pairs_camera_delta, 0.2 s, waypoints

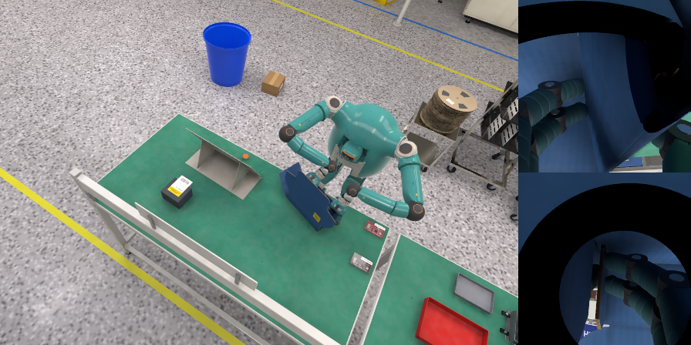R 215 108 1722, -77 61 21, 52 78 -36, 0, tips 0 -9 145, 12 7 146, -12 5 146. L 362 268 1621, -47 77 44, 62 64 -45, 20, tips 0 14 146, 12 -24 146, -12 -22 145. Base. Camera 1464, 10 -58 -81

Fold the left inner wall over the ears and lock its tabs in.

R: position x=-2 y=+3 z=+3 rotation rx=+0.0 ry=-0.5 rz=+0.8 thumb thumb_x=+0 thumb_y=+16 thumb_z=-8 index index_x=+0 index_y=-11 index_z=-5 middle middle_x=+0 middle_y=-11 middle_z=-5 | L: position x=-2 y=+0 z=+1 rotation rx=+7.2 ry=+8.5 rz=-5.8 grip=+22 thumb thumb_x=+0 thumb_y=+15 thumb_z=-1 index index_x=+0 index_y=-9 index_z=+0 middle middle_x=+0 middle_y=-9 middle_z=+1 | base forward=-1 left=+0 turn_left=+0.0
